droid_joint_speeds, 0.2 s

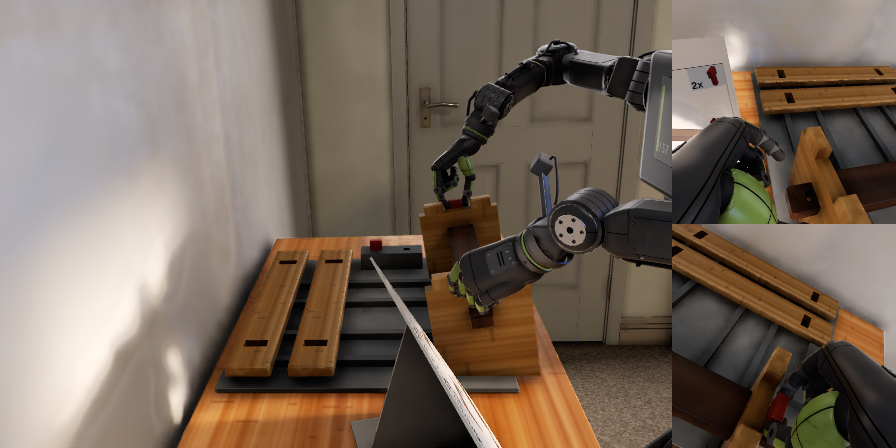R joints 106 74 -114 127 66 -56 70, 422 -253 184, -10 23 -97, 99 -8 -12, 11, tips 16 29 124, 16 65 125, 7 45 63, -10 43 56, -22 42 51. L joints 64 73 -73 118 -98 38 -120, 448 185 194, -11 -67 -73, -99 1 14, 44, tips 15 -6 124, 15 -87 125, 6 -43 74, -10 -40 66, -21 -39 60. Torso joints 451. Base. Camera 625 1031 599, 4 -94 -33, -100 -2 -6

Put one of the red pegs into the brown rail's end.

[0.03, -0.01, 0.03, -0.01, 0.05, -0.03, -0.02, 1.00, -0.018, -0.135, 0.065, -0.024, 0.128, 0.075, 0.000, 0.000, 0.000, 0.000, 0.000, 0.000, 0.000, 0.000, 0.000, 0.00, 0.00, 0.00, 0.00, 0.00, 0.00, 0.00, 0.55, 0.000, 0.000, 0.000, 0.000, 0.000, 0.000, 0.000, 0.000, 0.000, 0.000, 0.000, 0.000, 0.000, 0.000, 0.000, 0.000, 0.000, 0.000, 0.00]
